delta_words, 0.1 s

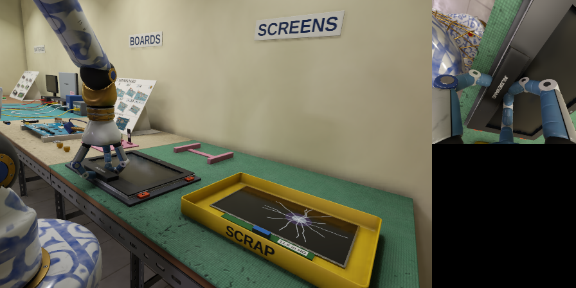R -267 243 574, 0 100 6, 65 -5 76, 21, tips 0 -29 130, 7 12 128, -6 12 127. Base. Camera 247, 2 23 97, 100 -8 0

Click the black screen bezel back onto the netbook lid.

R down 17 tipaway 0 close 15t500524487i485483482m514483483
